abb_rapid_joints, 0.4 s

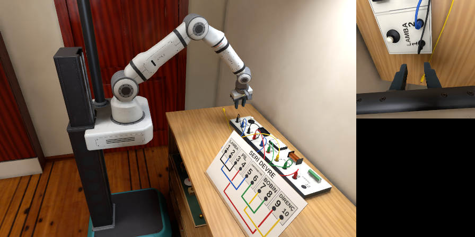R joints -5 48 90 27 34 67, 696 107 144, 17 27 -95, -98 -8 -20, 32. Torso joints 574. Base. Camera 85 -1037 817, 18 83 -53, 98 -20 2
MoveAbsJ [-4.5,47.9,89.6,26.9,34.1,66.8], vmax, fine, tool0;
g_MoveTo 32.1;
Set_torso [573.8];
Set_base [0.0,0.0,0.0];

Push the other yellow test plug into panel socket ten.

MoveAbsJ [-8.7,51.5,89.0,54.2,37.9,60.2], vmax, fine, tool0;
Set_base [0.2,0.0,0.0];
